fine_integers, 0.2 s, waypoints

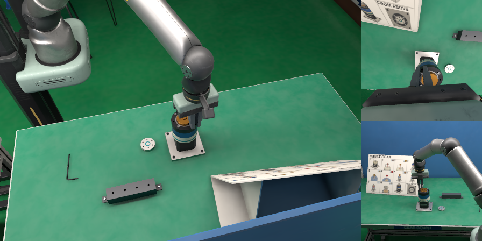R 438 -468 146, 0 0 -100, -99 -16 0, 7. Camera 291 -962 827, 13 60 -79, 97 -23 -2
43775,-46813,14598,23897,-20368,23,700

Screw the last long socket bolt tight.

43958,-46700,14598,25743,-17982,25,2200
